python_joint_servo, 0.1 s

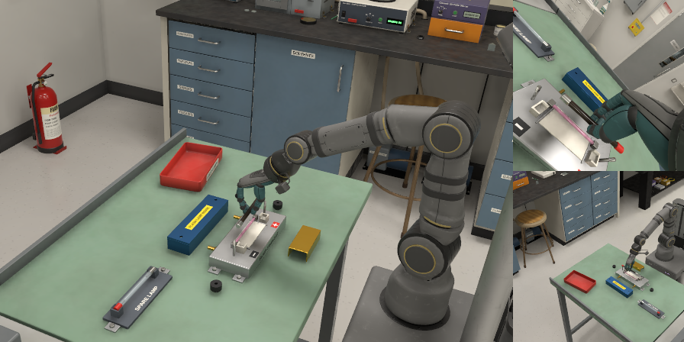R joints 12 -5 6 125 10 23 -13, 465 -20 91, 2 0 -100, 100 -1 2, 5, tips 13 31 104, 18 48 106, 4 49 105. Torso joints 467. Base. Camera 43 1015 842, 32 -80 -50, -92 -40 5
arm.servo_j([0.210, -0.086, 0.102, 2.175, 0.170, 0.398, -0.230])
arm.gripper.move(0.005)
arm.move_thumb(0.013, 0.031, 0.104)
arm.move_index(0.018, 0.048, 0.106)
arm.move_middle(0.004, 0.049, 0.105)
torso.move(0.467)
base.move(0.000, 0.000, 0.000)

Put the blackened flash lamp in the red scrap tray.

arm.servo_j([0.254, 0.091, 0.057, 1.983, 0.224, 0.369, -0.317])
arm.gripper.move(0.000)
arm.move_thumb(0.014, 0.043, 0.100)
arm.move_index(0.017, 0.037, 0.102)
arm.move_middle(0.004, 0.046, 0.103)
